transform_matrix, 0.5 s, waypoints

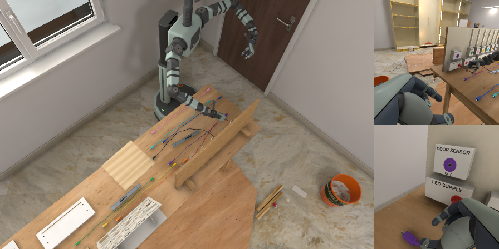R 569 -290 52, 12 66 -74, 99 -17 1, 15, tips 12 20 104, 13 59 105, 5 36 62, -9 34 55. L 490 191 222, -39 -68 -62, -87 50 0, 14, tips 13 -20 105, 13 -58 106, 5 -36 63, -8 -34 55. Base. Camera 766 -1427 1892, -20 44 -88, 88 48 5
right matrix: 0.119 0.985 0.122 0.569 0.732 -0.170 0.660 -0.290 0.671 0.011 -0.741 0.052; gripper: 0.015; thumb: 0.012 0.020 0.104; index: 0.013 0.059 0.105; middle: 0.005 0.036 0.062; ring: -0.009 0.034 0.055
left matrix: -0.310 -0.867 -0.391 0.490 -0.534 0.499 -0.683 0.191 0.787 -0.003 -0.617 0.222; gripper: 0.014; thumb: 0.013 -0.020 0.105; index: 0.013 -0.058 0.106; middle: 0.005 -0.036 0.063; ring: -0.008 -0.034 0.055
base: 0.000 0.000 0.000

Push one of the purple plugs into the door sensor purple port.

right matrix: 0.157 0.975 0.155 0.570 0.725 -0.220 0.653 -0.276 0.671 0.010 -0.741 0.040; gripper: 0.011; thumb: 0.013 0.025 0.103; index: 0.013 0.054 0.104
left matrix: -0.310 -0.867 -0.390 0.490 -0.534 0.499 -0.683 0.191 0.786 -0.003 -0.618 0.222; middle: 0.005 -0.036 0.062; ring: -0.008 -0.033 0.056
